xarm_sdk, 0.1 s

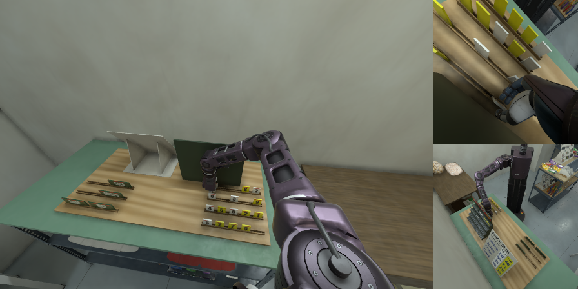R 494 -309 59, 42 -41 -81, -58 57 -59, 18, tips 13 24 104, 20 55 105, 6 54 105, -8 33 56, -18 33 50. Base. Camera 121 -54 683, 63 -46 -63, -59 -81 0
arm.set_servo_cartesian([494.3, -309.4, 58.8, -143.9, 0.0, -134.4])
arm.set_gripper_position(186)
arm.move_thumb(12.6, 24.2, 104.3)
arm.move_index(20.4, 54.6, 105.1)
arm.move_middle(5.6, 54.2, 104.7)
arm.move_ring(-8.2, 33.5, 55.7)
arm.move_little(-18.3, 33.3, 49.7)
base.move(0.0, 0.0, 0.0)

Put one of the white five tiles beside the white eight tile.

arm.set_servo_cartesian([493.3, -307.8, 51.4, -144.0, 0.0, -134.4])
arm.set_gripper_position(183)
arm.move_thumb(12.7, 24.3, 104.3)
arm.move_middle(5.6, 54.3, 104.7)
arm.move_ring(-8.2, 33.5, 55.3)
arm.move_little(-18.1, 33.3, 49.0)
base.move(0.1, 0.1, 0.0)
